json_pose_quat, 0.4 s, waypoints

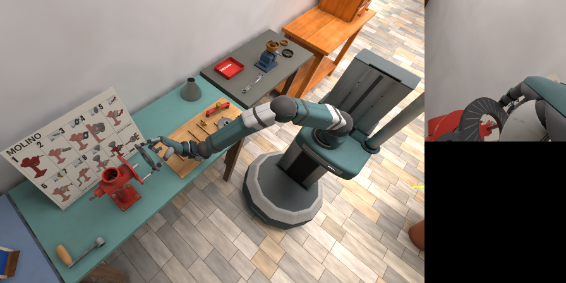R 756 -426 164, 99 -8 -9, 0 -78 62, 60, tips 14 -4 124, 14 97 125, 6 45 63. Base. Camera 943 3 944, -44 -34 -83, -70 71 9
{"arm": {"position": [0.756, -0.426, 0.164], "rotation": [0.249, 0.706, 0.218, 0.626], "gripper": 0.060, "thumb": [0.014, -0.004, 0.124], "index": [0.014, 0.097, 0.125], "middle": [0.006, 0.045, 0.063]}, "base": [0.000, 0.000, 0.000]}

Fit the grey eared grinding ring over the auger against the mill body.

{"arm": {"position": [0.762, -0.425, 0.165], "rotation": [0.255, 0.704, 0.221, 0.624], "gripper": 0.044, "thumb": [0.016, 0.015, 0.126], "index": [0.016, 0.079, 0.127], "middle": [0.007, 0.045, 0.063]}, "base": [-0.001, 0.000, 0.000]}
